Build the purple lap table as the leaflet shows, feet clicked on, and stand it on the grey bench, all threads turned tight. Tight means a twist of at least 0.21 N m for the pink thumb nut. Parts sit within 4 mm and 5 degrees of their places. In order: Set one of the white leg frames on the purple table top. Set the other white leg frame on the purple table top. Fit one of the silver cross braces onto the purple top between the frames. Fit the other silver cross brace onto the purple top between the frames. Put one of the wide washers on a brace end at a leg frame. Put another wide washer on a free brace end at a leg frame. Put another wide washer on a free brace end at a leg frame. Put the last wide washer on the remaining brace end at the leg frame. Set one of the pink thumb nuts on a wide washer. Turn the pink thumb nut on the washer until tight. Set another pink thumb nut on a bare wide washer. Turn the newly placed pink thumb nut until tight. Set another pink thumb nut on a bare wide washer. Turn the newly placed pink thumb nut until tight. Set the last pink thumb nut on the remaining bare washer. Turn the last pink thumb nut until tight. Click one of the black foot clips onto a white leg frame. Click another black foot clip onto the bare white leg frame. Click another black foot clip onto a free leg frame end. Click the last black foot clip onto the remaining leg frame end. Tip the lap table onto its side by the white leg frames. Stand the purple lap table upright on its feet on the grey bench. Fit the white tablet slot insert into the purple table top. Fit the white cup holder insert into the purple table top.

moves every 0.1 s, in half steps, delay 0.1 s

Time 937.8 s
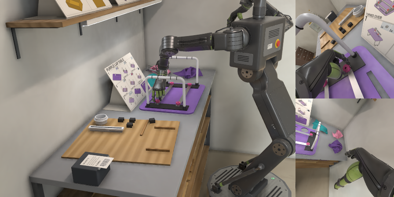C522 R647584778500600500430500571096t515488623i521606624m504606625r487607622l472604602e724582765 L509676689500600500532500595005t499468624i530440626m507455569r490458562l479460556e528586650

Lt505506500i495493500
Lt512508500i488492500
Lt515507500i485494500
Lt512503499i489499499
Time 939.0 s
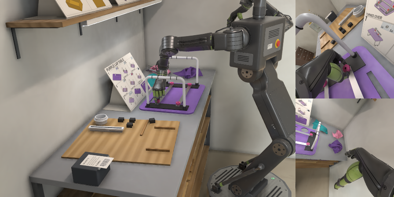C522 R647584778500600500430500571096t515488623i521606624m504606625r487607622l472604602e724582765 L509676689500600500532500595012t512472624i517435626m507455569r490458562l479460556e528586650

Lt497483497i504516496
Lt499482497i503516495
Li501516495
Lt503483497
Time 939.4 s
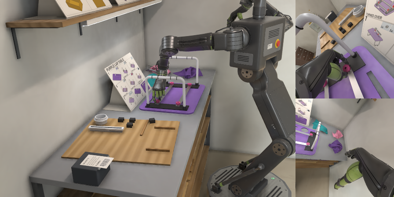C522 R647584778500600500430500571096t515488623i521606624m504606625r487607622l472604602e724582765 L509676689500600500532499595007t503469624i527439626m507455569r490458562l479460556e528586650

Lt497498500i503501500
Lt495501500i504498500
Lt497503500i503497500
Lt502505500i498494500
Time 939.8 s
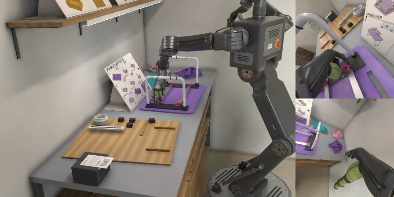C522 R647584778500600500430500571096t515488623i521606624m504606625r487607622l472604602e724582765 L509676689500600500532500595005t498468624i531440625m507455569r490458562l479460556e528586650

Lt510508500i491492500
Lt515508500i486492500
Lt514505500i487496500
Lt509498499i492503499
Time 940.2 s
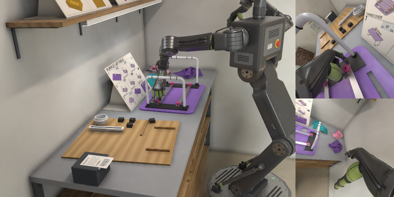C522 R647584778500600500430500571096t515488623i521606624m504606625r487607622l472604602e724582765 L509676688500600500532500595018t509475624i521431625m507455569r490458562l479460556e528586650

Lt504490498i497511498
Lt502485497i501515497
Lt498486497i502514497
Lt498486497
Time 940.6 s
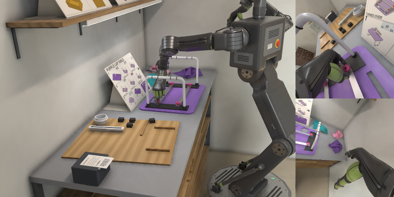C522 R647584778500600500430500571096t515488623i521606624m504606625r487607622l472604602e724582765 L509676689500600500532500595013t515473624i516435625m507455569r490458562l479460556e528586650

Lt497486497i503514496
Lt497485497i504514496
Lt497484497i505515496
Lt497483497i504516496
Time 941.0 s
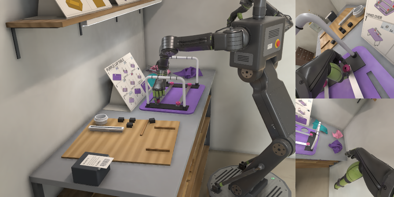C522 R647584778500600500430500571096t515488623i521606624m504606625r487607622l472604602e724582765 L509676689500600500532500595012t511472624i519435625m507455569r490458562l479460556e528586650

Lt498482497i502516496
Lt500482497i501516496
Li499516496
Lt497496500i503503500
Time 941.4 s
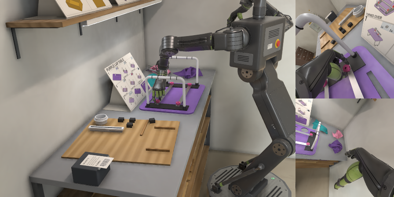C522 R647584778500600500430500571096t515488623i521606624m504606625r487607622l472604602e724582765 L509676689500600500532499595006t502468624i527439626m507455569r490458562l479460556e528585650

Lt496500500i504499500
Lt496501500i504498499
Lt500503500i501496500
Lt507507500i494493500
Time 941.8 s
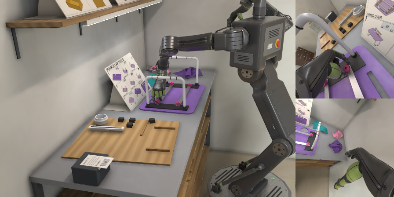C522 R647584778500600500430500571096t515488623i521606624m504606625r487607622l472604602e724582765 L509676688500600500532500595006t497468624i532439625m507455569r490458562l479460556e528586650

Lt513508500i487492500
Lt515507500i485494500
Lt511501499i490499499
Lt506493499i496507499
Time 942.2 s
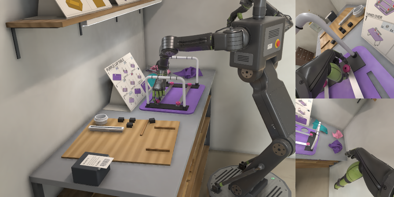C522 R647584778500600500430500571096t515488623i521606624m504606625r487607622l472604602e724582765 L509676689500600500532500595019t512476625i518431626m507455569r490458562l479460556e528586650

Lt503486497i500514497
Lt502485497i501515497
Lt498486497i502514497
hold
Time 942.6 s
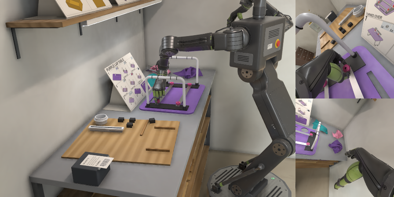C522 R647584778500600500430500571096t515488623i521606624m504606625r487607622l472604602e724582765 L509676689500600500532500595013t515473624i515434625m507455569r490458562l479460556e528586650

Lt497485497i504514496
Lt497484497i505515496
Lt497483497
Lt497482497i503516496
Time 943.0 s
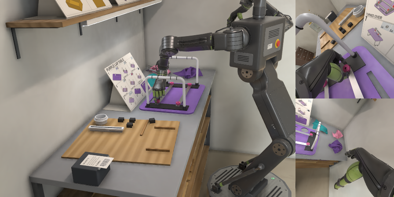C522 R647584778500600500430500571096t515488623i521606624m504606625r487607622l472604602e724582765 L509676689500600500532500595012t510472625i521435626m507455569r490458562l479460556e528586650

Lt499482497i502516496
Lt501482497i501517495
hold
Lt496498500i503501500
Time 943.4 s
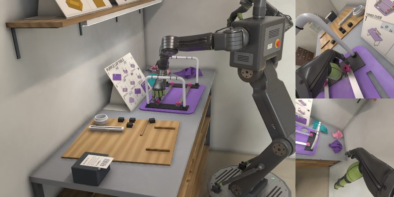C522 R647584778500600500430500571096t515488623i521606624m504606625r487607622l472604602e724582765 L509676689500600500532499595005t502468624i529440626m507455569r490458562l479460556e528585650

Lt495501500i503497500
Lt497503500i502496500
Lt504505500i497493500
Lt511508500i490492500
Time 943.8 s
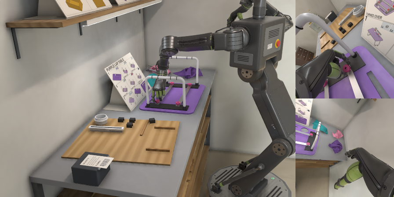C522 R647584778500600500430500571096t515488623i521606624m504606625r487607622l472604602e724582765 L509676688500600500532500595007t497469624i532438625m507455569r490458562l479460556e528586650

Lt515508500i485493500
Lt513504499i488497499
Lt508496499i494504499
Lt504488498i499512498
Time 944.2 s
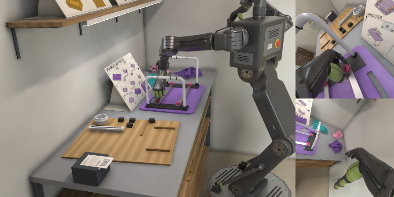C522 R647584778500600500430500571096t515488623i521606624m504606625r487607622l472604602e724582765 L509676689500600500532500595018t513476624i517431625m507455569r490458562l479460556e528586650

Lt502484497i501516497
Lt498485497
Li502515496
Lt497485496i503515496
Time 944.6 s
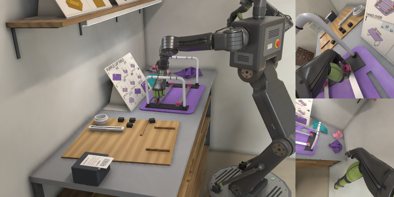C522 R647584778500600500430500571096t515488623i521606624m504606625r487607622l472604602e724582765 L509676689500600500532500595014t514473624i516434625m507455569r490458562l479460556e528586650

Lt497484496i505515496
Lt496483497i505516496
Lt497482497i504516496
Lt499482497i502517495
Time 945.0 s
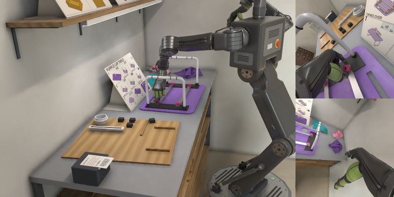C522 R647584778500600500430500571096t515488623i521606624m504606625r487607622l472604602e724582765 L509676689500600500532500595011t507471625i523436626m507455569r490458562l479460556e528586650

Lt501482497
Li499516496
Lt497498500i503502500
Lt495501500i504499500
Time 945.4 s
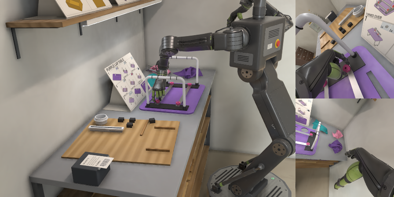C522 R647584778500600500430500571096t515488623i521606624m504606625r487607622l472604602e724582765 L509676689500600500532500595004t501467624i529441626m507455569r490458562l479460556e528586650

L500500496t496502500i503497500
Lt500504500i499495500
Lt508507500i492493500
Lt514508500i486492500
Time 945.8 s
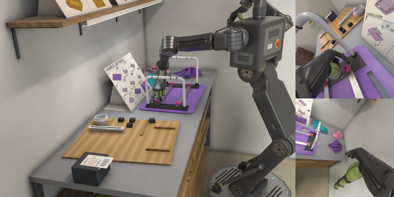C522 R647584778500600500430500571096t515488623i521606624m504606625r487607622l472604602e724582765 L510676688500600500532500595011t500471624i529435626m507455569r490458562l479460556e528586650

Lt515506500i486495500
Lt510500499i491501499
Lt505491498i497509498
Lt502485497i501515497
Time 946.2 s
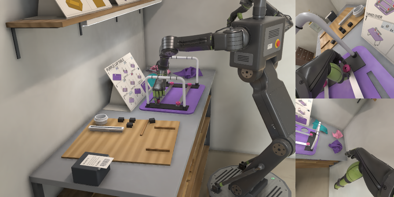C522 R647584778500600500430500571096t515488623i521606624m504606625r487607622l472604602e724582765 L509676689500600500532500595015t514474624i515433625m507455569r490458562l479460556e528586650

Lt498486497i502515497
hold
Lt497486497i503514496
Li504514496
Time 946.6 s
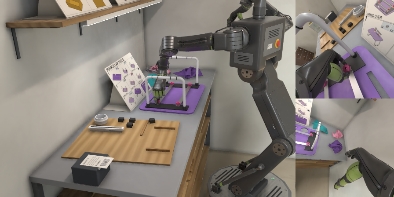C522 R647584778500600500430500571096t515488623i521606624m504606625r487607622l472604602e724582765 L509676689500600500532500595013t512473624i516435625m507455569r490458562l479460556e528586650

Lt498484497i505515496
Lt498483497i505515496
Lt498483497i503516496
Lt500483498i501516496
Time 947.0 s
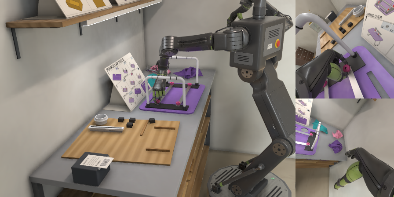C522 R647584778500600500430500571096t515488623i521606624m504606625r487607622l472604602e724582765 L509676689500600500532500595009t505470624i524437626m507455569r490458562l479460556e528586650

Lt502483498
Lt497497500i504503500
Lt496500500i504500500
Lt495501500i505499500
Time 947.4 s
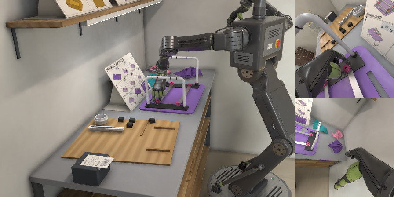C522 R647584778500600500430500571096t515488623i521606624m504606625r487607622l472604602e724582765 L509676689500600500532500595005t500468625i530440626m507455569r490458562l479460556e528586650

Lt498503499i501497499
Lt505506500i496493500
Lt513508500i489492500
Lt516508500i486493500
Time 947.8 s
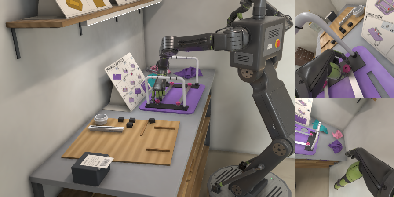C522 R647584778500600500430500571096t515488623i521606624m504606625r487607622l472604602e724582765 L509676688500600500532500595013t503473625i527433626m507455569r490458562l479460556e528586650

Lt512503499i489498499
Lt506495499i494506499
Lt503487498i499513498
Lt502484497i501515497
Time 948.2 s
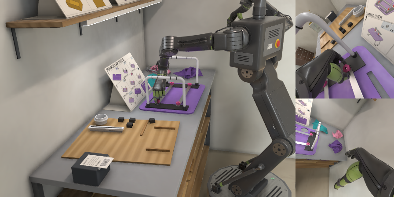C522 R647584778500600500430500571096t515488623i521606624m504606625r487607622l472604602e724582765 L509676689500600500532500595014t515473624i515434625m507455569r490458562l479460556e528586650

Lt498486497i502514497
Li503514496
Lt497486497i504514496
Lt497485497i504515496
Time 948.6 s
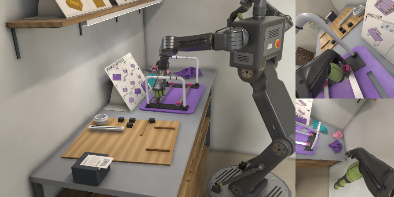C522 R647584778500600500430500571096t515488623i521606624m504606625r487607622l472604602e724582765 L509676689500600500532500595012t512472624i517435626m507455569r490458562l479460556e528586650

Lt497484497i504515496
Lt498483497i504515496
Lt499482497i502516496
Li500516495
